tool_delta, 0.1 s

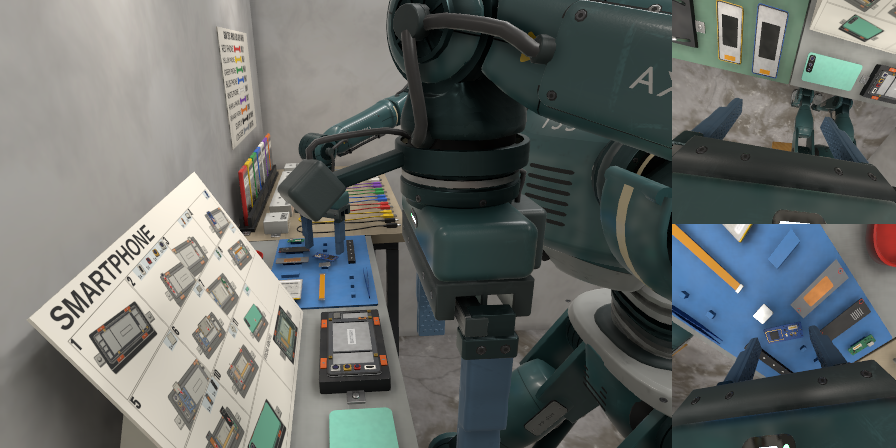R -45 389 915, 0 100 -1, -85 0 52, 68. L 65 197 247, 0 100 0, -1 0 100, 110. Base. Camera 1248, -2 35 94, 100 5 0

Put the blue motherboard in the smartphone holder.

R500500506499500500500 L500500500
